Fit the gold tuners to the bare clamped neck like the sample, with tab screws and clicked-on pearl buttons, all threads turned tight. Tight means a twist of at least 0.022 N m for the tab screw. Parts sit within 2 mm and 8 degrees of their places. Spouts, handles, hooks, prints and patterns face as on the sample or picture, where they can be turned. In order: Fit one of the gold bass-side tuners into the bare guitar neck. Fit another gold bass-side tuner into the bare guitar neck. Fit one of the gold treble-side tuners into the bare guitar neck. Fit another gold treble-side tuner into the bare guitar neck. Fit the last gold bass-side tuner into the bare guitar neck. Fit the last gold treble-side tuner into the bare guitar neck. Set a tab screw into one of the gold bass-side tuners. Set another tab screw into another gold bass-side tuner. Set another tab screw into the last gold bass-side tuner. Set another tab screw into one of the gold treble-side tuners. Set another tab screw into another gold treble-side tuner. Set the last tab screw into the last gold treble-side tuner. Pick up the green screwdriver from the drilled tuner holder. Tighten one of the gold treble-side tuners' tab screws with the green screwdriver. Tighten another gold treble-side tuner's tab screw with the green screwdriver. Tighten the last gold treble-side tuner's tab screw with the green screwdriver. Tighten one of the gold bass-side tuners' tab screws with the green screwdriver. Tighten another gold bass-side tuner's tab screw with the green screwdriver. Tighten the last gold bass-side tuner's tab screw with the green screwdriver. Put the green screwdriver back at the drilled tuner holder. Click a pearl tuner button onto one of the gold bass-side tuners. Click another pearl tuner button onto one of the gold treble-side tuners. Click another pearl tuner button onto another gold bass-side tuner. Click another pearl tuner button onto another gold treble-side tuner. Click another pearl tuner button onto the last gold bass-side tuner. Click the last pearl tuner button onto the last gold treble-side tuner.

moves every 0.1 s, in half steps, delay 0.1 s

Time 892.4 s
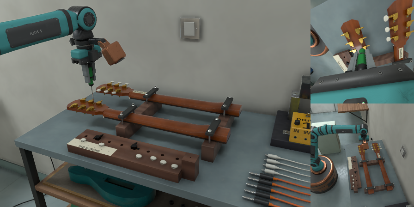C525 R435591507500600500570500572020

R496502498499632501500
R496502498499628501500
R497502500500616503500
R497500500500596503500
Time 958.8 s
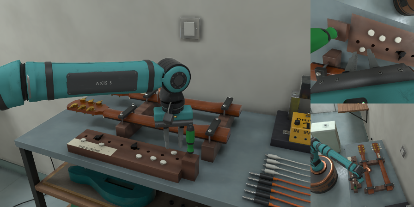C525 R510622436501600500400501496029

R496520498
R497524497
R499522499
R499514499
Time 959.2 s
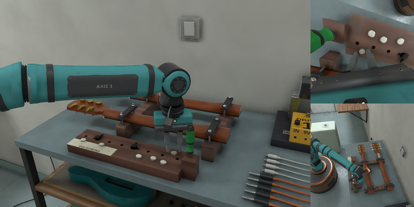C525 R510626436501600500400501496024

R497510500
hold
hold
hold
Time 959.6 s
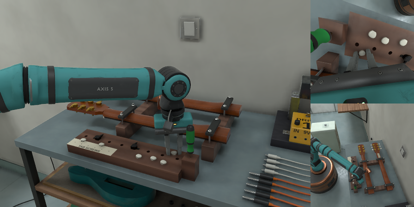C525 R510628436501600500400501496024

R499498499500500500494
hold
R499498499500500500494
hold
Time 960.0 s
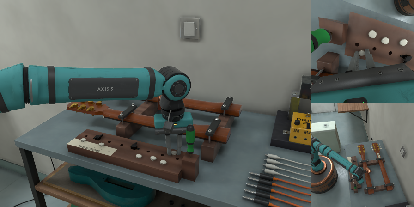C525 R510628436500600500400500496018

R497498500500500500494
hold
hold
hold
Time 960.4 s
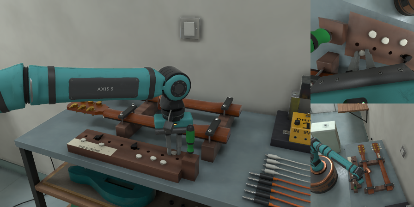C525 R510628436500600500400500496018

R497488500
R494478503
R488458511500502500500
R479442525500504500500
